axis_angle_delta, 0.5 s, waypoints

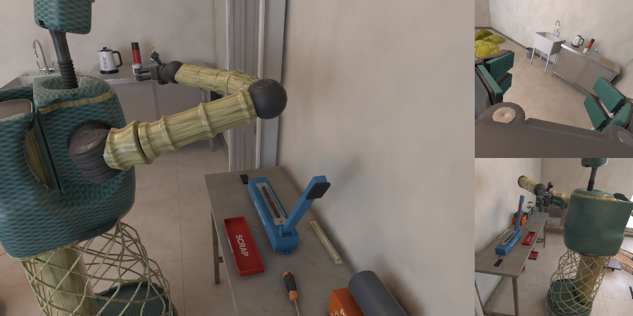R 379 281 545, -19 97 -17, 98 20 1, 112. Base. Camera 15 -1159 884, 43 77 -47, 87 -49 0

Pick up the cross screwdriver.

position: 0.0 -5.3 -10.0; rotation: 0.17 -0.85 0.51 34.4
base: 0.0 0.0 0.0
